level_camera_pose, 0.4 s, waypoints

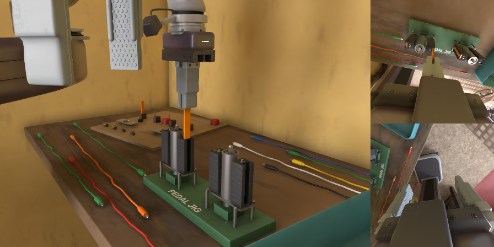R -69 16 255, 0 100 0, -29 0 -96, 94. L 3 114 598, -1 100 -1, 60 0 -80, 3. Base. Camera 304, 0 25 97, 100 1 0
R483504314500600500471500404094 L501528400499600499560500420003 B500500500

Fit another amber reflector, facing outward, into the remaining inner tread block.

L501534400499600499560500420000
